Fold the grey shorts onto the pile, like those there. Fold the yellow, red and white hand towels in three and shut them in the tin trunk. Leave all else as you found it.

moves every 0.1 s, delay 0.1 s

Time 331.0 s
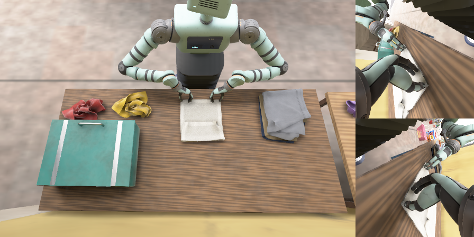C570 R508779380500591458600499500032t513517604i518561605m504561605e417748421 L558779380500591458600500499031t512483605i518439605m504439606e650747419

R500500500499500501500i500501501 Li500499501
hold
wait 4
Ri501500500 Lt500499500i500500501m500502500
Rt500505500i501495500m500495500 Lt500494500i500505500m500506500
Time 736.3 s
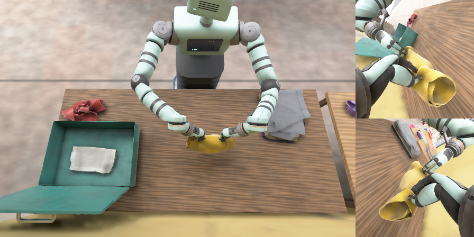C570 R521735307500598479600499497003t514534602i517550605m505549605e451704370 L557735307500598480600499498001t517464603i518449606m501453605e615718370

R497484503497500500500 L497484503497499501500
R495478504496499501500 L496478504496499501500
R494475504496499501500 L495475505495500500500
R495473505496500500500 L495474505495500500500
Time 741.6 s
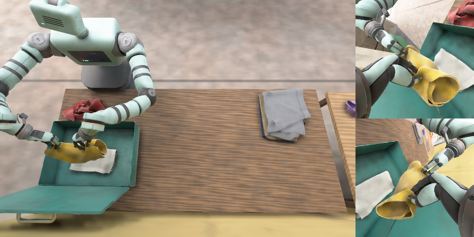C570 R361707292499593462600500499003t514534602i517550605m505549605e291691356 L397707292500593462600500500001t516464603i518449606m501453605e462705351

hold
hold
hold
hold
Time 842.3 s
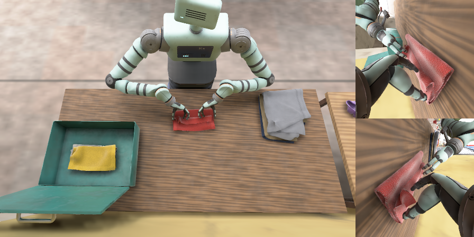C570 R500773348504575434600500505061t504497604i518560605m503582605e405739393 L541772351504575434600500506063t505503604i518440605m504417605e630754403

R500493506506500501500m500501500 L500493506506500500500
R500488510511500501500 L500488510511501500500
R500486507512500501500 L500486507512501501500
R500485502512500501500 L500485502512500501500
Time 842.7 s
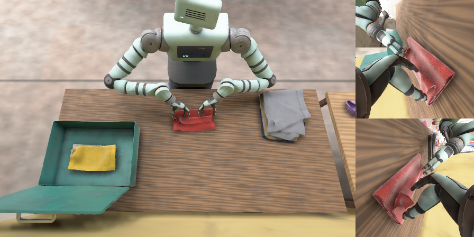C570 R500769351503583444600500505062t504497604i518560605m503583605e405733389 L541769354503583444600500505063t505503604i518440605m504417605e631749398

R500484499511500501500 L501484499511500501500
R499483498510499500500 L502483497510500501500
R498482496510499500500 L502482496510500500500
R498483495509500501500 L502483495509500500500
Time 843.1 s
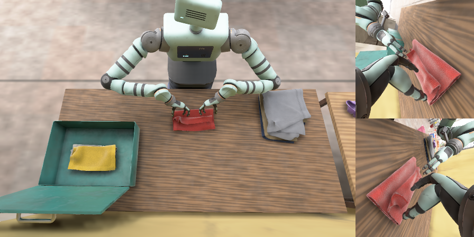C570 R499762350502591458600500506062t504497604i518560605m503583605e405723383 L542762353503591458600499505063t505503604i518440605m504417605e632740389

R499489497 L502489497505500501500
R500495499502500500500
L500498501500500500500
hold
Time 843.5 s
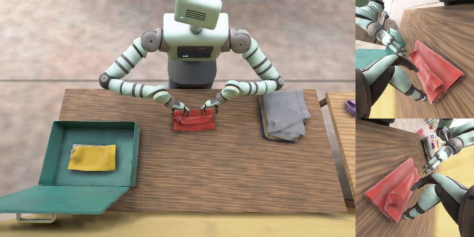C570 R499760349502593463600500506062t504497604i518560605m503583605e405719382 L542760352502593463600500505063t505503604i518440605m504417605e632737387

hold
hold
hold
R500498495503501500500t508505501i500512500m500495500 L499499493504500500500t508495501i500488500m500506500
R501498487508501500500t508510501m500489500 L498499485509500501500m500511500
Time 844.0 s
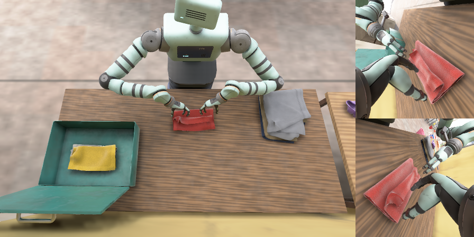C570 R499760348502594465600500505062t506498604i518562606m503582605e406719381 L542760351502594465600500505062t506503604i518438605m504418605e632736386

R501500481512501501500t507503501i500507500m500499500 L498500479512500501500t507495501
R501501479514501501500t503512501i499494499m500499500 L498501477514500501500t502495500m500505500
R501502482515501500500t501501500i500502500m500497500 L498502479515501501500t501495500m500502500
R501503485514501500500m500495500 L499502482514501501500t500495500
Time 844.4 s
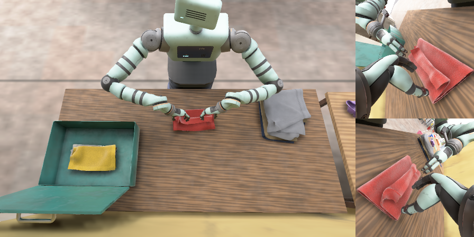C570 R499761340501599485600500504051t513508605i517566605m503577606e411717376 L541761342501599486600500504056t513496604i518428605m504427605e627733379

R501503489512501501500t500499499m500495500 L499504487512500501500t500495500i500504500m500503500
R501506493510501501500t500506500i500496500m500499500 L500507492510500501500t500499500i501500500m500501500
R500511495t501520498i499486498m500495499 L500511496i500499500e492509498
R500514497t500502500i500499500m500498500 L500514498i500498500e494513502
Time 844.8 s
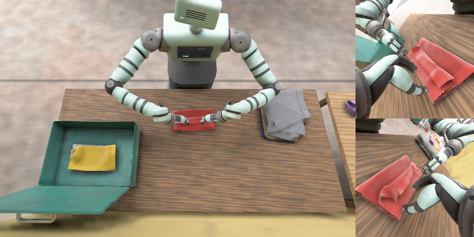C570 R500764336500600500600500503050t513509605i518569606m504573606e415718372 L541764338500600500600500504051t513493605i518429605m504429605e624732376

R500513499t500495500i500506500m500499500 L500513499
R500510501 L500510500
R500505501m500501500 L500506501
R500501501500500500500
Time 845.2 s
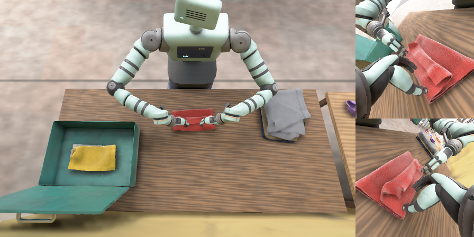C570 R500770336500600499600500502051t513508605i518571605m504571605e416722373 L541770337500600500600500504053t513494605i518428605m504429605e623737378

hold
hold
R500502501 L499502501
R500507500 L498506501
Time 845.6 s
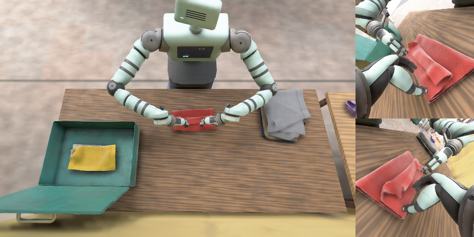C570 R500771336500600500600500502052t513507605i518572605m504572605e416722373 L541771337500600500600500504053t513494605i518428605m504429605e622737378

R501509500 L497508501
R501509500 L498509500501499499500
R500508500 L498509500
R500508500 L498507501500500500500
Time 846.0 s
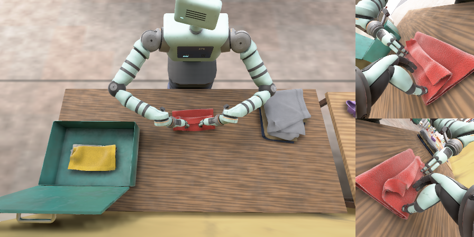C570 R500775335500600500600500502052t513507605i518572605m504572605e417725373 L540775337500600501600499505053t513494605i518428605m504428605e621740378

L499504501
hold
hold
Lt500499500
R500499501
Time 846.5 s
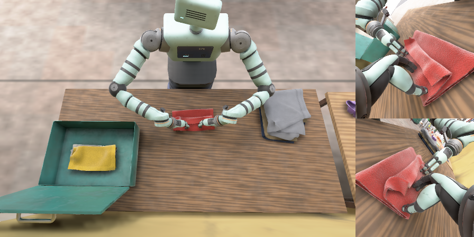C570 R500777335500600500600500503052t513507605i518572605m504572605e417726373 L539777337500600501600500505053t513494604i518428605m504429605e621740379

hold
hold
hold
Rt500499499
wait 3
R500499501
R500500501 L500500501
R500501501
R500502501t500500501 L499500501t500499500
